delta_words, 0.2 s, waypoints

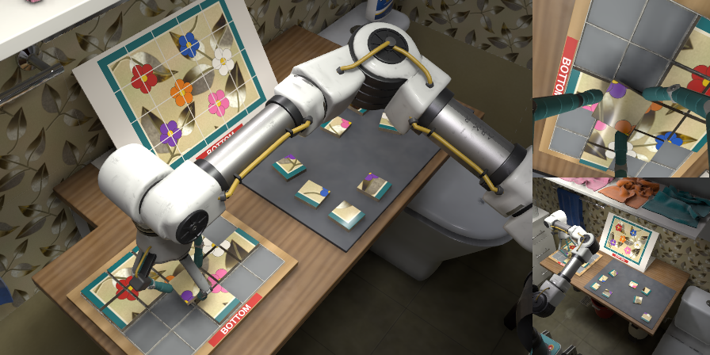R -121 801 490, 11 99 12, -68 -1 73, 54, tips 0 -30 199, 30 18 200, -31 17 200. Base. Camera 859, 1 74 67, 100 -1 0

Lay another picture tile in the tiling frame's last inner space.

R left 29 down 8 near 24 tipnear 1 ccw 6 tipright 1 close 15t500504499i492497498m508497498 B500500500
